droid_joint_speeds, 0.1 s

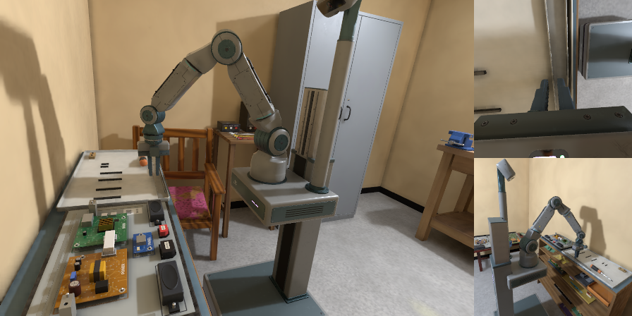R joints -9 30 -28 115 22 41 -124, 498 -111 37, -1 1 -100, -100 0 1, 14. Torso joints 485. Base. Camera 574 871 417, -38 -88 -30, -93 37 9

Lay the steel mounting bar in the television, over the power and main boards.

[0.07, 0.09, 0.08, 0.03, 0.06, -0.12, -0.05, 0.88, 0.000, 0.000, 0.000, 0.00]
